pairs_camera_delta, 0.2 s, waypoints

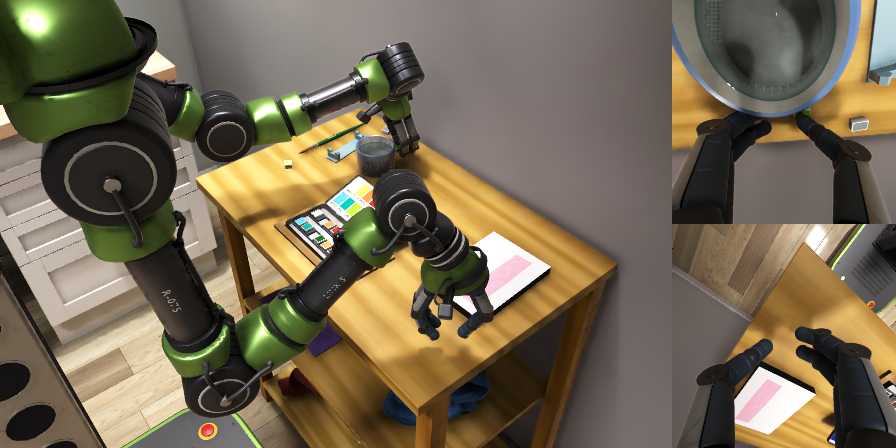R 167 152 902, 6 76 65, -98 -9 20, 25, tips 0 -21 145, 12 21 147, -12 20 147. L 145 -176 1340, 24 69 69, -39 -58 72, 27, tips 0 23 146, 12 -21 147, -12 -21 147. Base. Camera 771, -6 -76 -65

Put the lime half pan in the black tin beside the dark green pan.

R: position x=+0 y=+0 z=+0 thumb thumb_x=+0 thumb_y=-1 thumb_z=+0 index index_x=+0 index_y=+0 index_z=+0 middle middle_x=+0 middle_y=+0 middle_z=+0 | L: position x=-1 y=-12 z=+3 rotation rx=-2.4 ry=-4.0 rz=+3.4 grip=+1 thumb thumb_x=+0 thumb_y=+0 thumb_z=+0 index index_x=+0 index_y=+0 index_z=+0 middle middle_x=+0 middle_y=-1 middle_z=+0 | base forward=+0 left=+0 turn_left=+0.0
